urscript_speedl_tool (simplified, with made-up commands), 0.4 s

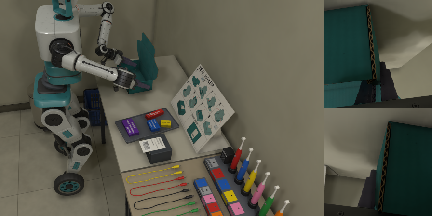R 15 1163 1547, 78 53 34, -40 -1 92, 9. L -84 1144 1759, 77 53 34, -40 0 91, 9. Base. Camera 1997, 6 65 76, 100 -9 0

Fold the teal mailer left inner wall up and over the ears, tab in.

right: speedl(in_tool([0.000, 0.000, 0.000, 0.00, 0.00, 0.00]), a=5)
right: rq_move(243)
left: speedl(in_tool([0.020, 0.000, 0.027, 0.06, 0.01, 0.02]), a=5)
left: rq_move(246)
set_base([0.000, 0.000, 0.000])
